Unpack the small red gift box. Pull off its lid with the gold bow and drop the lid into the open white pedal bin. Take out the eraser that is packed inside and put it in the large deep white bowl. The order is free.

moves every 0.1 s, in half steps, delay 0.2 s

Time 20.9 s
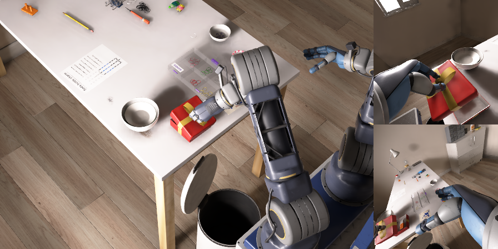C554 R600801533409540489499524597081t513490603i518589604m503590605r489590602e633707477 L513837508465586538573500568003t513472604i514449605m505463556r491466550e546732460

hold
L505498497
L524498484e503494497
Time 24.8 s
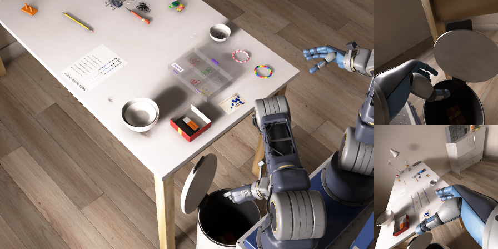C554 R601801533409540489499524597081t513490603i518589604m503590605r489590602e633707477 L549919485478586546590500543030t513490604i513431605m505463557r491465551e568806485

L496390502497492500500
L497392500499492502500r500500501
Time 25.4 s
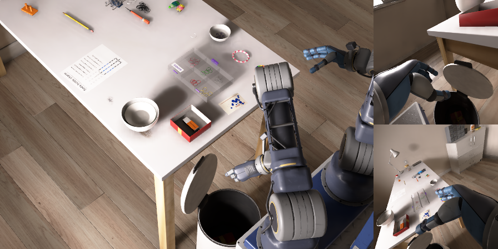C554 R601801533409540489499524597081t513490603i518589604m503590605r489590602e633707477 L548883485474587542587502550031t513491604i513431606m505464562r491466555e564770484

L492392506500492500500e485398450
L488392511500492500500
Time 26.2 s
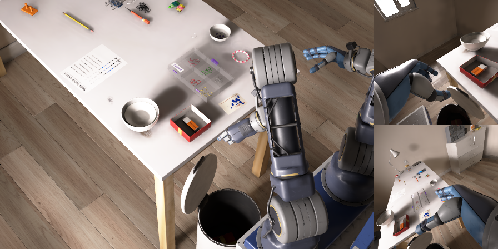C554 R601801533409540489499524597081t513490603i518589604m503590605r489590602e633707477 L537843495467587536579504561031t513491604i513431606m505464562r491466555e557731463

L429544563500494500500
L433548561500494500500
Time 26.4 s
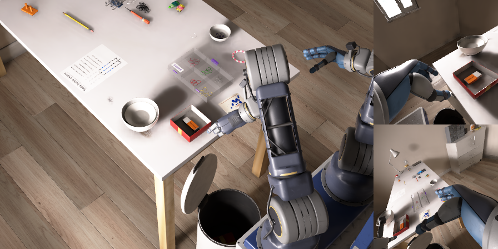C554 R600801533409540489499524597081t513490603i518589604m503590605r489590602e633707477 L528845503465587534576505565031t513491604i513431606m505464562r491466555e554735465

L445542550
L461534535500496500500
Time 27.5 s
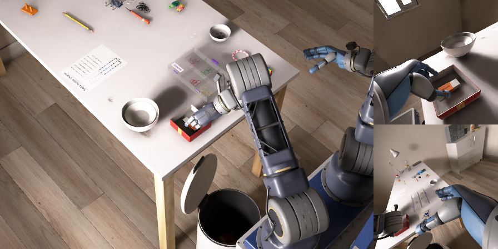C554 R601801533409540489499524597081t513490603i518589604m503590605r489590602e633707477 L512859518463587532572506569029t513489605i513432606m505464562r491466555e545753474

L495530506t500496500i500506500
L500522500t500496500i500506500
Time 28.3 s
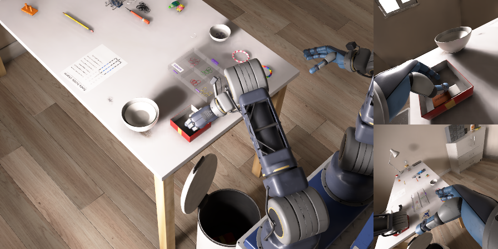C554 R600801533409540489499524597081t513490603i518589604m503590605r489590602e633707477 L510866521463587532572506569011t516478604i513445606m505464562r491466555e545761477

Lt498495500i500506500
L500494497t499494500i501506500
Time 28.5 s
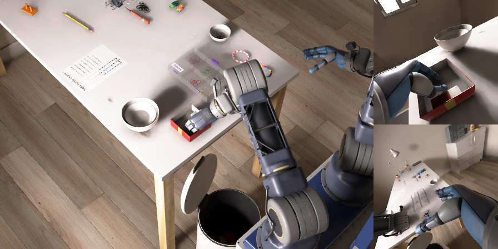C554 R600801533409540489499524597081t513490603i518589604m503590605r489590602e633707477 L510867521463587531572506569009t514477605i513448606m505464562r491466555e544762477

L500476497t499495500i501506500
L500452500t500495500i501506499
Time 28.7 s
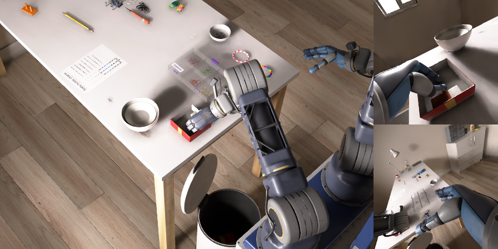C554 R600801533409540489499524597081t513490603i518589604m503590605r489590602e633707477 L510867521463587531572506569004t514475605i513452606m505464562r491466555e544762477

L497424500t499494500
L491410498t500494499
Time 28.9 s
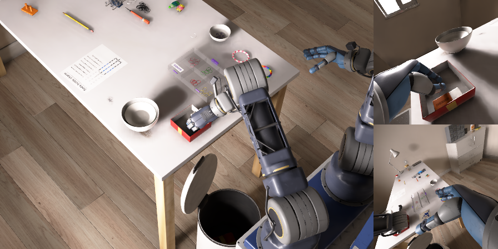C554 R600801533409540489499524597081t513490603i518589604m503590605r489590602e633707477 L510864521463587531572506569000t513472605i514455606m505464562r491466555e544761476

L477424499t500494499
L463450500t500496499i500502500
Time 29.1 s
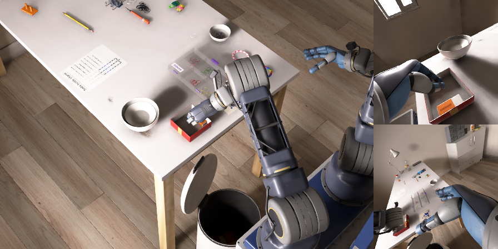C554 R601801533409540489499524597081t513490603i518589604m503590605r489590602e633707477 L509855521463587531572506569000t513469605i514459605m505464562r491466555e544755474

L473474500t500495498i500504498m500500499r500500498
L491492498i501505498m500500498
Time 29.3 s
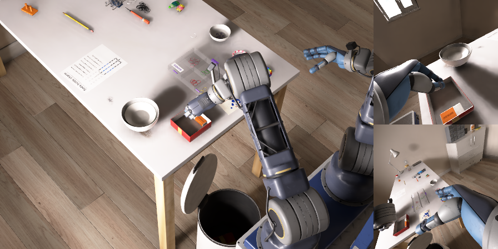C554 R601801533409540489499524597081t513490603i518589604m503590605r489590602e633707477 L506847521463587531572506569000t513468605i514458605m505464562r491466555e544749471

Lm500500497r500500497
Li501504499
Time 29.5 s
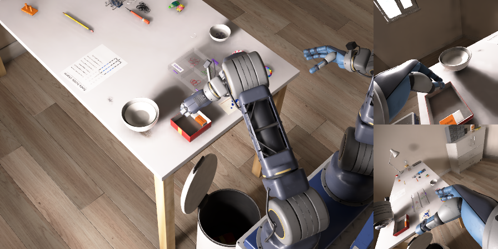C554 R601801533409540489499524597081t513490603i518589604m503590605r489590602e633707477 L504846521463587531572506569000t512467605i514458605m505464562r491466554e542747469

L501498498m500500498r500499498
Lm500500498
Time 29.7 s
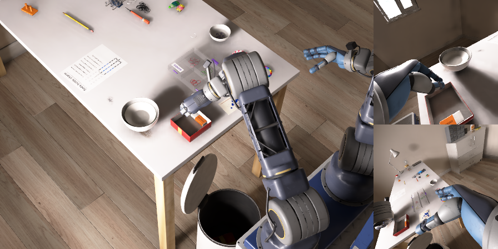C554 R601801533409540489499524597081t513490603i518589604m503590605r489590602e633707477 L504846521463587531572506569000t512467604i515458605m505464560r491466553e542747469

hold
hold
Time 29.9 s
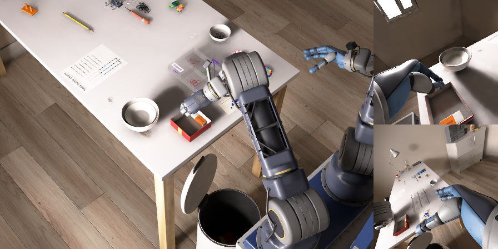C554 R600801533409540489499524597081t513490603i518589604m503590605r489590602e633707477 L504846521463587531572506569000t512467604i515458605m505464559r491466552e542747469

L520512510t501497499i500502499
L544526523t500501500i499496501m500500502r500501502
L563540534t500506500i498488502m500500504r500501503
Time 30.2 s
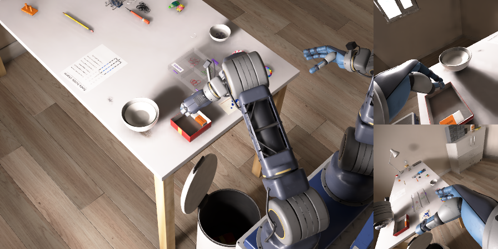C554 R600801533409540489499524597081t513490603i518589604m503590605r489590602e633707477 L504846521463587531572506569000t512467604i515459605m506464557r491465551e542747469

L569550537500502500500t500507500i498486501m500500505r500501504
L550554525i498487501
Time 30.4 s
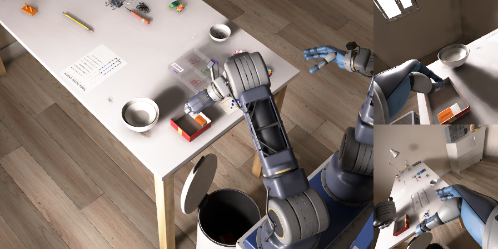C554 R601801533409540489499524597081t513490603i518589604m503590605r489590602e633707477 L508849523463587531572506569000t512468604i515459605m506464558r491465552e544750472

L525552511t500503500i499493499
L509540502i500499499
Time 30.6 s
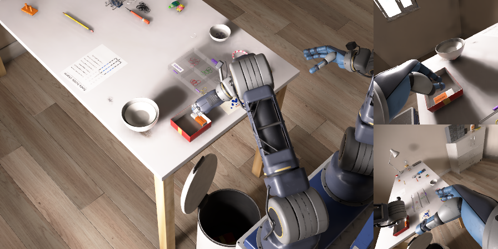C554 R600801533409540489499524597081t513490603i518589604m503590605r489590602e633707477 L516854528463587531573507569001t512472604i513451607m506464561r491466554e548756476

L503524500i500501499
L498510499
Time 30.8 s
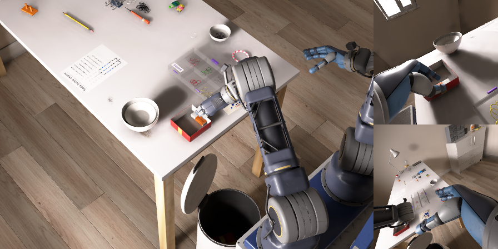C554 R600801533409540489499524597081t513490603i518589604m503590605r489590602e633707477 L519860529463587531573507568007t512475604i513446606m506464563r491466555e550761478

hold
hold
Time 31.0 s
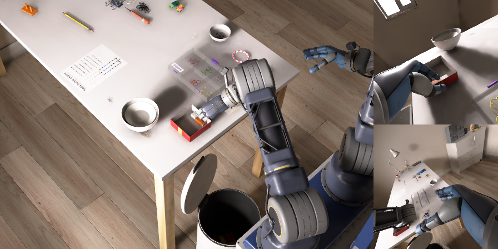C554 R601801533409540489499524597081t513490603i518589604m503590605r489590602e633707477 L519863529463587531573507568007t512475604i513446606m506464563r491466556e550764479

L501498498
Lt500496500i500505500
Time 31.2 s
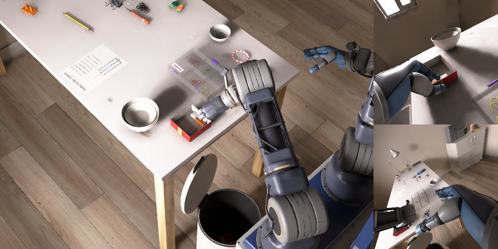C554 R601801533409540489499524597081t513490603i518589604m503590605r489590602e633707477 L519864529463587531573507568007t512475604i513447605m506464563r491466556e550764479

hold
Lt500496500
Lt500496500i501506500
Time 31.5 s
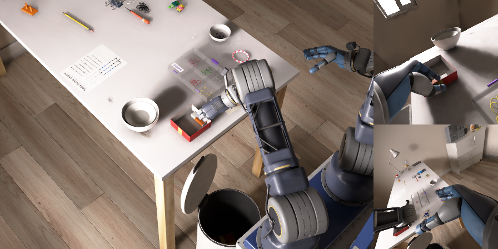C554 R601801533409540489499524597081t513490603i518589604m503590605r489590602e633707477 L519864530463587531573506568005t512473604i513449606m506464563r491466556e550764479

Lt500496500
Lt500496500i501506500
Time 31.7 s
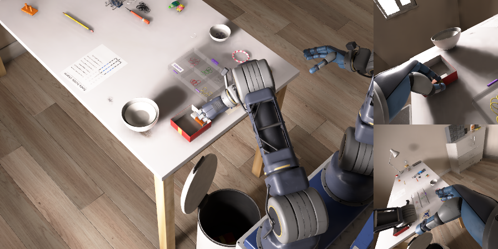C554 R601801533409540489499524597081t513490603i518589604m503590605r489590602e633707477 L519864530463587531573506568001t512471604i513451605m506464563r491466556e550764479

Lt500496500i500502500
Lt500499500i500503499
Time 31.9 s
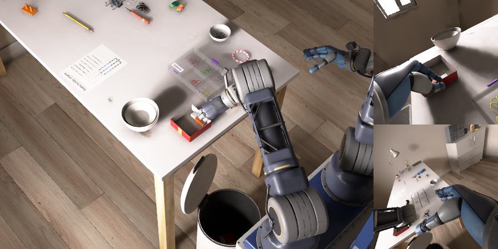C554 R601801533409540489499524597081t513490603i518589604m503590605r489590602e633707477 L519864530463587531573506568000t512469604i514454606m506464563r491466556e550764479

Lt501495498i501507497m500500499r500500499
Lt501492497i502510496m500500497r500500497
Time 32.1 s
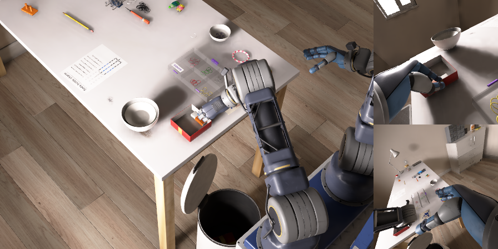C554 R601801533409540489499524597081t513490603i518589604m503590605r489590602e633707477 L519864530463587531573506568000t512468605i514455606m506464563r491466556e550764479

L500496497501500498500
L497486495509500492500t501491497m500500497
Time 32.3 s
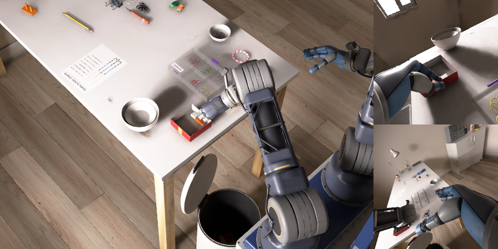C554 R601801533409540489499524597081t513490603i518589604m503590605r489590602e633707477 L519864529463587531573506568000t513468605i514456605m506464562r491466555e550764479

L494478492517500483500m500500497r500500498
L492474491518500479500i501508497r500500498
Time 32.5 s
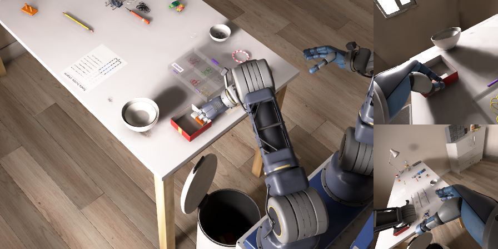C554 R601801533409540489499524597081t513490603i518589604m503590605r489590602e633707477 L519864529464587533573505568000t513468604i514457605m506463560r491466553e550764479

L491474489518500479500m500500497r500500498
L489474488521500479500r500500498
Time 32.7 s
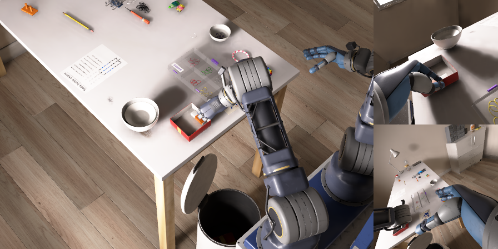C554 R600801533409540489499524597081t513490603i518589604m503590605r489590602e633707477 L518861529470587539573494568000t513468604i514457605m506463558r491466552e547759477

L489476488520500480500
L488478487518500479500m500500498r500499498
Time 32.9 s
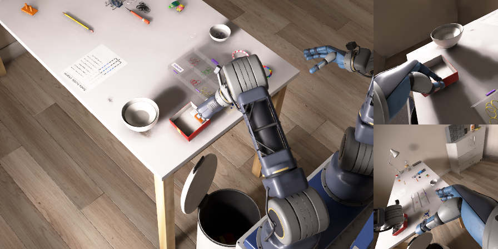C554 R601801533409540489499524597081t513490603i518589604m503590605r489590602e633707477 L517859528477586545572484567000t513467604i514456605m506463557r491466551e543754473

L489482488516500482500
L498494496503500497500
